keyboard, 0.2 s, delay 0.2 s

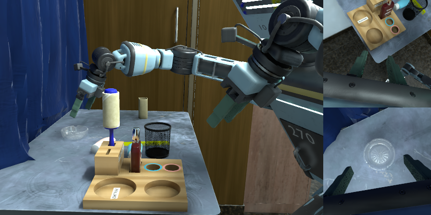R -287 264 1028, -43 90 8, 19 0 98, 110. L 119 146 535, -43 80 41, 70 0 72, 42. Base. Camera 373, 1 24 97, 100 -3 0

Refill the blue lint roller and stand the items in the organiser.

R> a2 f4 w1
